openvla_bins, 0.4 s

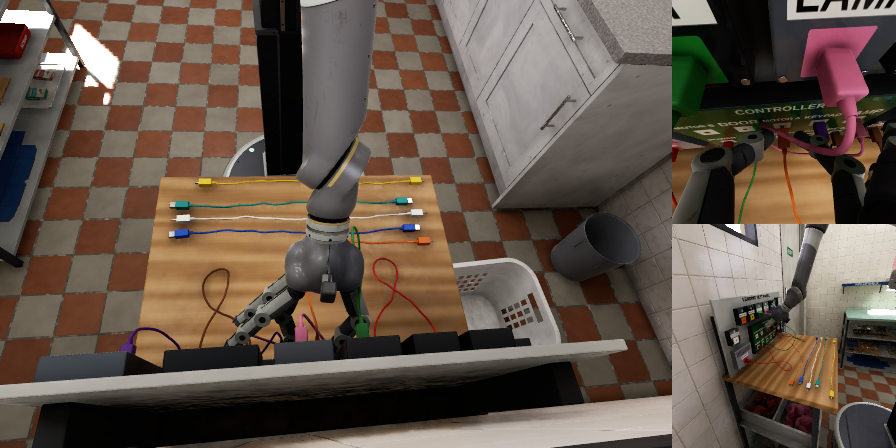R -27 182 590, -8 94 32, -100 -7 -5, 25, tips 0 -25 176, 30 124 158, 0 23 178, -30 125 157. Camera 1565, 11 -47 -88

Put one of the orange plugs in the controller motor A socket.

125 126 137 129 121 130 41 128 129 128 128 128 128 128 127 128 128 128 128
